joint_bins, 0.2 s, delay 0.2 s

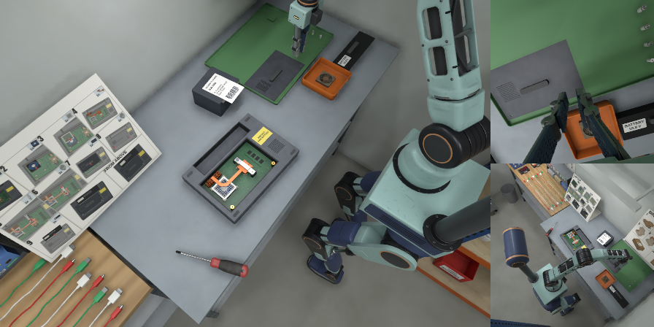R joints 24 39 3 87 -2 55 -17, 545 -205 86, -1 0 -100, -7 -100 0, 18. Torso joints 355. Base. Camera 177 574 884, 27 -36 -89, -79 -61 0

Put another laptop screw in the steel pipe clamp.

140 144 127 98 129 142 114 32 128 128 128 128
